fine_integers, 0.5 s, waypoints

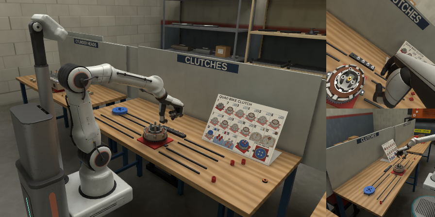R 550 41 154, 4 1 -100, 100 3 4, 18, tips 24 39 155, 24 94 157, 9 62 105, -14 57 94, -30 55 84. Base. Camera -380 -932 755, 62 69 -36, 75 -66 2
54962,4149,15420,21715,22324,518,1796,2423,3872,15491,2434,9392,15669,885,6205,10517,-1410,5702,9367,-2997,5545,8442,0,0,0

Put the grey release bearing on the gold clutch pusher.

58966,-15045,10795,22882,21760,-184,1827,2430,3843,15495,2427,9407,15663,879,6203,10503,-1422,5709,9354,-2951,5546,8439,-6,22,0
